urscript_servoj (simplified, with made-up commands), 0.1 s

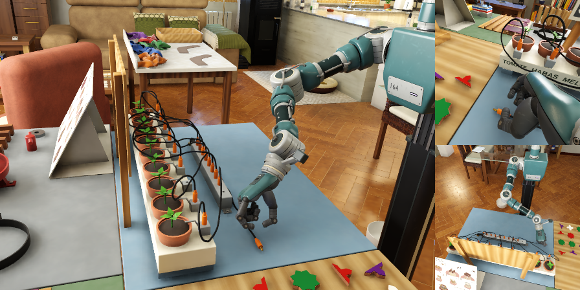R joints 67 8 -93 72 32 -44 98, 631 185 847, 4 49 -87, 100 -4 2, 10, tips 18 29 106, 17 65 108, 6 43 74, -10 40 66, -21 40 59. Torso joints 716. Base. Camera 998 841 1414, -32 -85 -42, -94 33 5
servoj([1.1740, 0.1451, -1.6155, 1.2503, 0.5551, -0.7649, 1.7093])
rq_move(228)
set_thumb([0.018, 0.029, 0.106])
set_index([0.017, 0.065, 0.108])
set_middle([0.006, 0.043, 0.074])
set_ring([-0.010, 0.040, 0.066])
set_little([-0.021, 0.040, 0.059])
set_torso([0.716])
set_base([0.000, 0.000, 0.0000])

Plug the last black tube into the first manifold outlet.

servoj([1.1325, 0.1322, -1.6125, 1.2060, 0.5203, -0.7173, 1.7448])
set_index([0.018, 0.065, 0.107])
set_middle([0.006, 0.044, 0.074])
set_ring([-0.010, 0.040, 0.067])
set_little([-0.021, 0.040, 0.060])
set_torso([0.715])
set_base([0.000, 0.000, -0.0006])
